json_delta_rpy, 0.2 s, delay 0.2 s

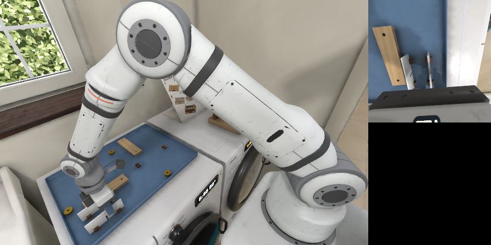R 504 331 899, -1 0 -100, -100 -3 1, 16. Base. Camera 78 351 1424, 61 -57 -54, -71 -70 -7

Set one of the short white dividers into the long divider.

{"arm": {"position": {"x": 0.2, "y": 0.0, "z": -0.4}, "grip": 0.00}}
